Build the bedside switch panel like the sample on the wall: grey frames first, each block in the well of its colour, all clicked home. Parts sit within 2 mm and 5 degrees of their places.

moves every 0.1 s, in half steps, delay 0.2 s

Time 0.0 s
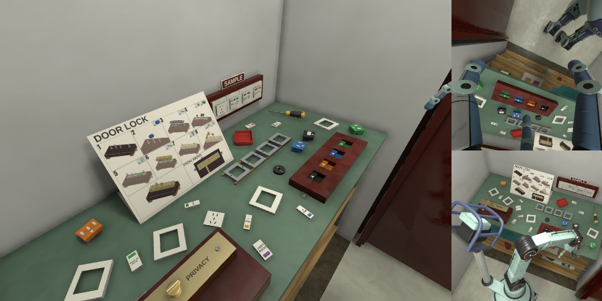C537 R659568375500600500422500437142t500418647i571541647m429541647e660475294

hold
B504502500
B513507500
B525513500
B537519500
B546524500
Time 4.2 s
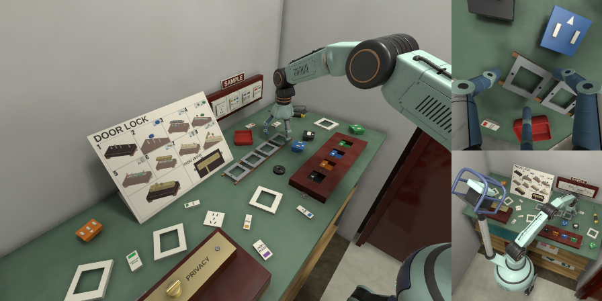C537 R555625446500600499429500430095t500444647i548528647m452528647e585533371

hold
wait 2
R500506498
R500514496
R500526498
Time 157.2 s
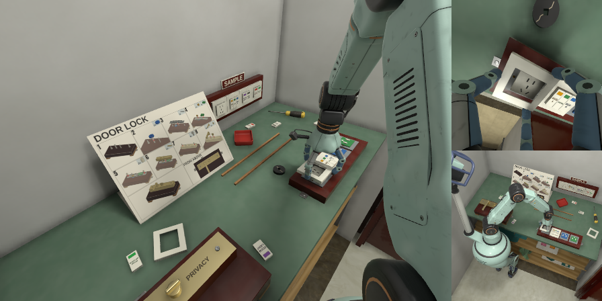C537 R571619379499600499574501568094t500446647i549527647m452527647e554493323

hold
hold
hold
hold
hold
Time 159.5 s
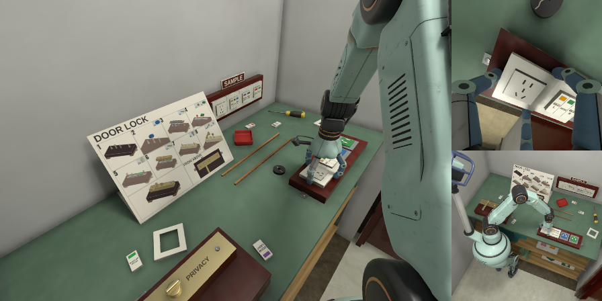C537 R573624380500600499573501568094t500446647i549527647m452527647e556496326

R500498500t500496500i503502500m497502500
R500492500
R500486500t500497500m499501500
R500484500i500501500
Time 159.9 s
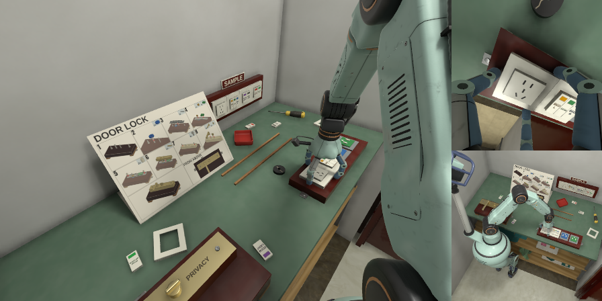C537 R573624379500600499573500568101t500443647i552529647m449529647e556496326

R500484500t500508500i495498500m505498500
R502490502t500513500i490495500m510495500
R504496504i490495500m510495500
Ri491495500m509495500
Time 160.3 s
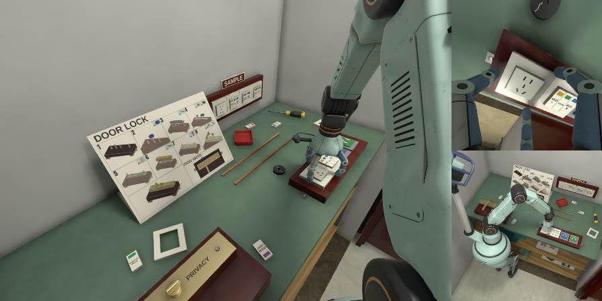C537 R573621379500600499573500568097t500445647i550528647m451528647e556494324

R502500502502498500500t500503500i496498500m504498500
Rt500501500
R500500500500500500500t500506499i493496499m507496499
Rt500502499i497498499m503498499
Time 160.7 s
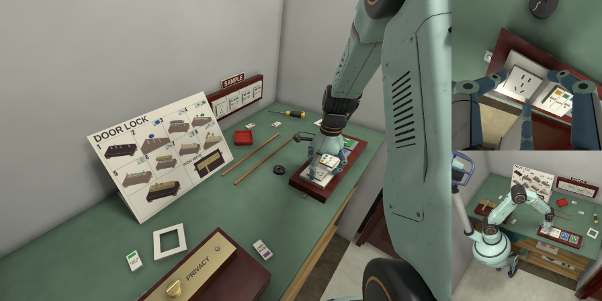C537 R574621380500600500573500569077t500454647i540523647m460523647e556494324

Rt500499500i499500500m499500500
R500504500i502501500m497501500
R500510500
R500514500
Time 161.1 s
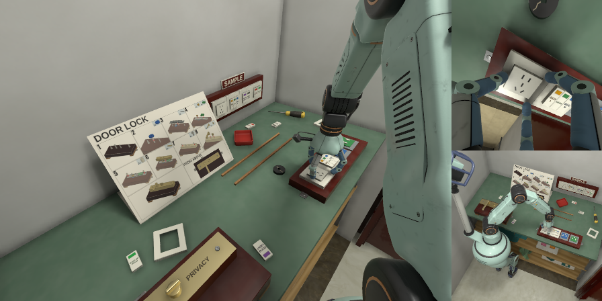C537 R574621380500600500573500569071t500456646i537522646m462522646e556494324

R500518500
R500522498t500501500i501501501m500501501
R500526498
hold
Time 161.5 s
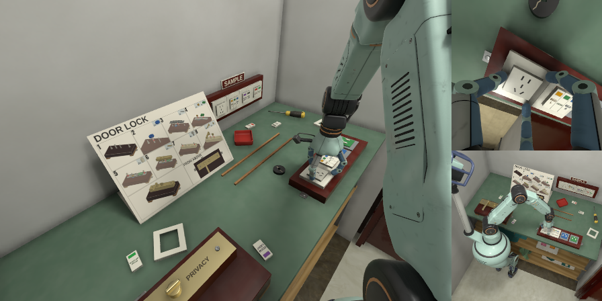C537 R574622380500600500573500569074t500455646i538522646m461522646e556495325

Ri502501502
Rt500501501
Rm500501502
R500522500t500499501i504503501m498502502
R500514500t500498501
R498498500i505503501m498503502
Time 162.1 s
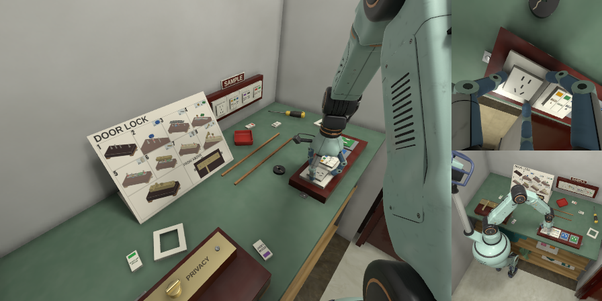C537 R574622380500600500573500569073t500455646i538522646m461522646e556495325

R496468502500498502500i506504501m497503501
R490442507500490502500t500505500i497498500m503498500
R468448523498472502500i496498499m504497499
R441470543496456502500m504497499
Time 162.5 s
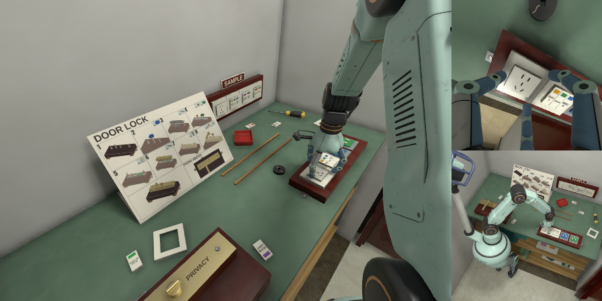C537 R573617381500600500572500570080t500453647i543525647m459524648e556494323

R417492563494446502500t500501499m501499499
R401498572494438502500t500506499i494496500m507496499
R401500570496438502500t500501500i497498500m501499500
R411500563496440502500t500506499i493496499m507496499
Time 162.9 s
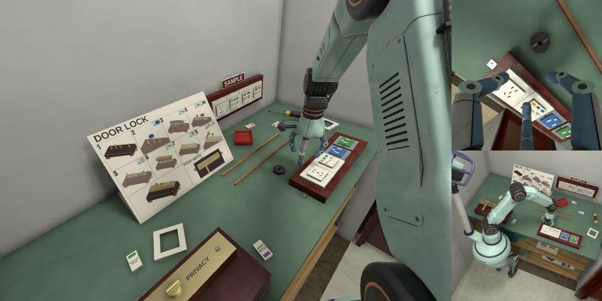C537 R559612391499600496544504590069t500459647i538522646m463521646e550494325

R441502543496458502500t500498500i501500500m498501500
R470502522498476502500i501501500
R489500509500488500500
hold
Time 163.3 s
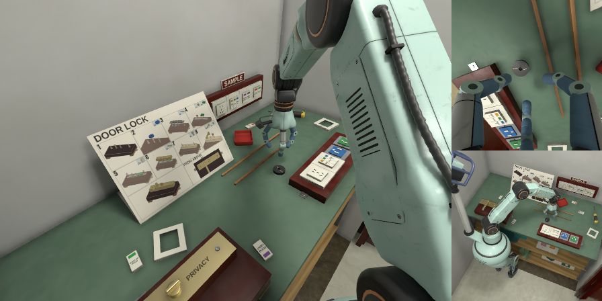C537 R543612402500600493508507599061t500462646i534520646m467519646e543503333

hold
hold
B500499500
B500496500
B501492500
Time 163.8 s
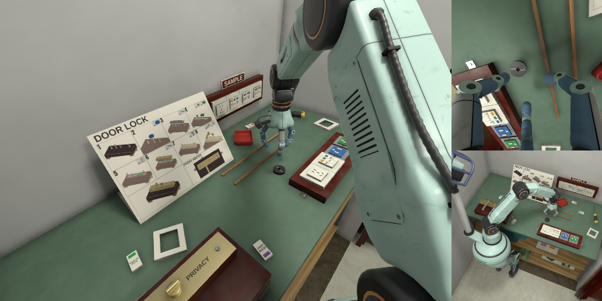C537 R542612403500600493504507600065t500460646i535521646m465520646e542504334

B502488500
B502484500
B502480500
B503476500
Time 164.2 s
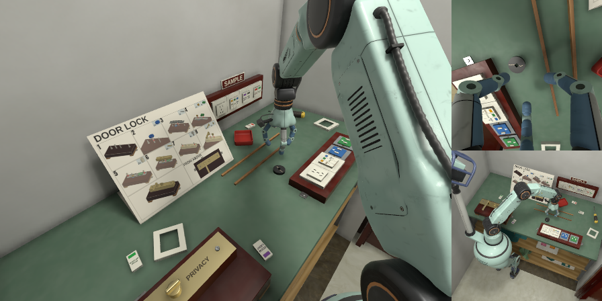C537 R545612406500600493504507600065t500460646i535521646m465520646e544504336

B503473500
B504470499
B504468499
B504466500
